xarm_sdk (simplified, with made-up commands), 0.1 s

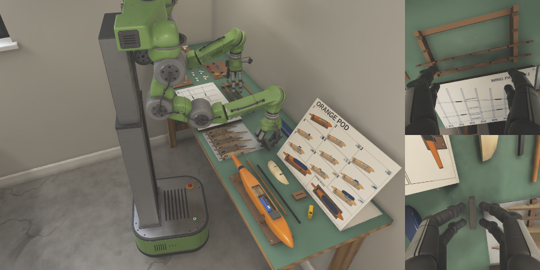R 489 -211 27, 0 0 -100, -100 -9 0, 25, tips 18 -20 146, 18 20 147, -18 21 147, -18 -21 147. L 418 190 103, 0 0 -100, 0 -100 0, 126, tips 18 74 147, 18 -74 147, -18 -74 147, -18 74 147. Base. Camera 68 -1234 998, 9 75 -65, 99 -14 -2
right.set_servo_cartesian([488.6, -211.5, 27.1, 179.8, 0.0, -84.9])
right.set_gripper_position(165)
right.move_thumb(18.0, -20.3, 146.4)
right.move_index(18.4, 20.2, 146.7)
right.move_middle(-18.4, 20.8, 146.8)
right.move_ring(-18.4, -20.7, 146.9)
left.set_servo_cartesian([417.9, 189.9, 103.3, -179.9, 0.0, 0.0])
left.set_gripper_position(850)
left.move_thumb(18.4, 74.0, 146.6)
left.move_index(18.4, -74.1, 146.5)
left.move_middle(-18.4, -74.1, 146.5)
left.move_ring(-18.4, 74.1, 146.5)
base.move(0.0, 0.0, 0.0)

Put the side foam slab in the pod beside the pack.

right.set_servo_cartesian([488.8, -211.6, 27.0, 179.8, 0.0, -84.9])
right.set_gripper_position(96)
right.move_thumb(18.0, -12.8, 146.4)
right.move_index(18.4, 15.3, 146.7)
right.move_middle(-18.4, 12.3, 146.8)
right.move_ring(-18.4, -14.7, 146.9)
left.set_servo_cartesian([418.2, 189.8, 103.2, -179.9, 0.0, 0.0])
